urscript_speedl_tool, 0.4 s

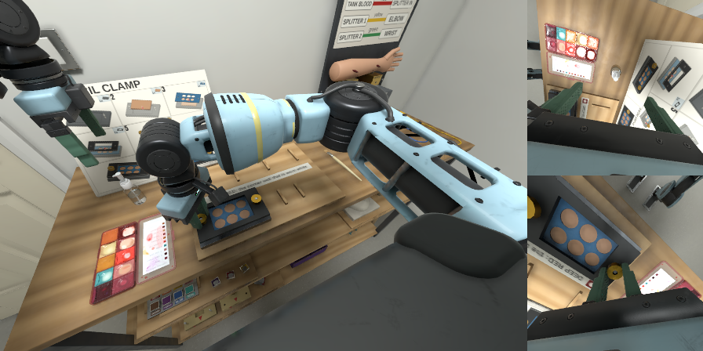R -152 374 219, 0 100 0, -21 0 -98, 25. L -367 227 312, 0 100 -1, -44 1 90, 110. Base. Head -24 46. Camera 435, 0 72 69, 100 0 0

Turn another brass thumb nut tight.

speedl(in_tool([0.000, 0.000, 0.000, 0.00, 0.00, 1.54]), a=5) # right
rq_move(222) # right
speedl(in_tool([0.000, 0.000, 0.000, 0.00, 0.00, 0.00]), a=5) # left
rq_move(0) # left
set_base([0.000, 0.000, 0.000])
set_head([0.00, 0.00])
